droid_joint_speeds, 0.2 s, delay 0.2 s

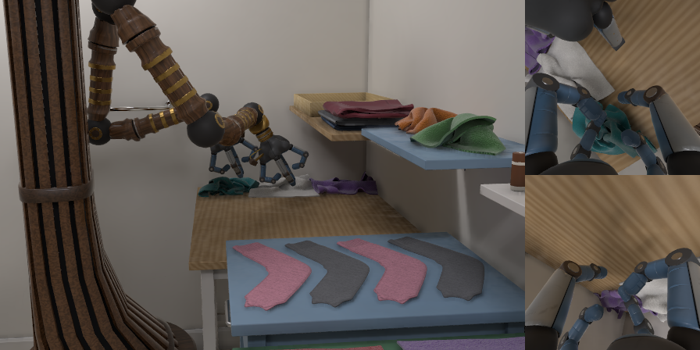R joints 13 30 -72 86 0 -85 -14, 682 72 827, 49 -9 -87, 26 96 5, 36, tips 0 -27 177, 34 0 132, 0 29 179, -34 0 133. L joints -31 -17 22 124 5 -85 88, 518 201 841, 39 -7 -92, -24 -97 -3, 37, tips 0 27 177, 34 0 132, 0 -30 179, -34 0 132. Torso joints 474. Camera 46 -1943 1282, 25 95 -20, 97 -26 -1

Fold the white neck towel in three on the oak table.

[-0.46, 0.28, 0.17, -0.70, 0.22, 0.43, 0.01, 0.81, 0.000, 0.000, 0.000, 0.000, 0.000, 0.000, 0.000, 0.000, 0.000, 0.000, 0.000, 0.000, 0.02, 0.13, 0.05, -0.24, -0.03, 0.11, -0.10, 0.81, 0.000, 0.000, 0.000, 0.000, 0.000, 0.000, 0.000, 0.000, 0.000, 0.000, 0.000, 0.000, 0.000]
